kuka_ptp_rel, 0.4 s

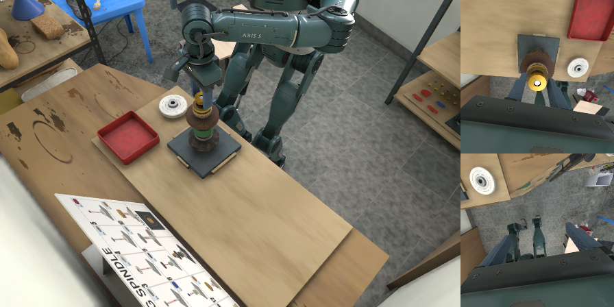R joints 121 51 -95 116 -64 98 -114, 368 -194 261, 0 0 -100, 0 -100 0, 110. L joints 106 25 -94 66 102 -99 -151, 563 165 229, 0 0 -100, -21 -98 0, 41. Torso joints 392. Base. Camera 975 597 857, -44 -35 -83, -66 75 3

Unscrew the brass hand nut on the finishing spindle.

L: PTP_REL {A1 0.01, A2 -0.05, A3 -0.02, A4 -0.11, A5 0.00, A6 -0.08, A7 -0.19}
L: GRIP(28.4)
